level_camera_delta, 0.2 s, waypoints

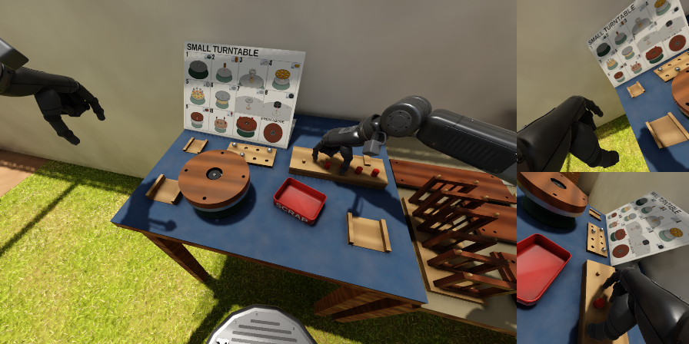R 203 416 390, 0 100 0, -76 0 65, 48, tips 15 4 124, 15 89 125, 7 44 74, -10 40 66, -22 39 59. L -377 243 346, 0 100 0, -10 0 -100, 47, tips 15 -4 125, 15 -89 126, 6 -43 75, -10 -40 66, -21 -39 60. Base. Head 6 40. Camera 464, -1 76 65, 100 1 0

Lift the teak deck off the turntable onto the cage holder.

R481472493500500501499t500500500i500500500m500500500r500500500l500500500 L525513499t500500500i500500500m500500500r500500499l500500499 B500500500
